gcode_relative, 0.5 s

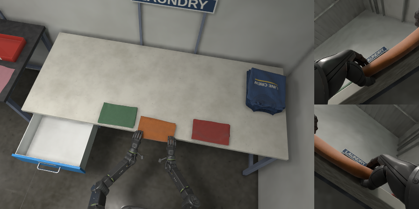R 680 -108 797, 97 17 -17, 17 2 98, 27, tips 13 24 103, 18 62 105, 3 64 105, -10 64 102, -23 65 92. L 681 97 796, 97 -18 -18, -17 3 -98, 38, tips 13 -15 105, 17 -65 105, 3 -66 105, -10 -64 102, -23 -68 92. Base. Camera 101 -89 2467, 45 6 -89, 18 -98 2

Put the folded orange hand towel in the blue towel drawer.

T1 G91 G1 X-1.9 Y-0.1 Z7.0 A0.0 B0.0 C0.0 S16.0
T1 M100 (thumb) 1.2 15.1 -3.0
T1 M100 (index) 0.0 -9.3 -2.0
T1 M100 (middle) 0.0 -4.1 0.0
T1 M100 (ring) 0.0 -6.7 0.0
T1 M100 (little) -0.1 -6.4 0.0
T2 G91 G1 X-2.3 Y0.2 Z7.4 A0.0 B0.0 C0.0 S21.7
T2 M100 (thumb) 0.1 -6.2 0.1
T2 M100 (index) 0.0 7.7 0.0
T2 M100 (middle) 0.0 7.8 0.0
T2 M100 (ring) 0.0 6.3 0.1
T2 M100 (little) 0.0 7.5 0.0
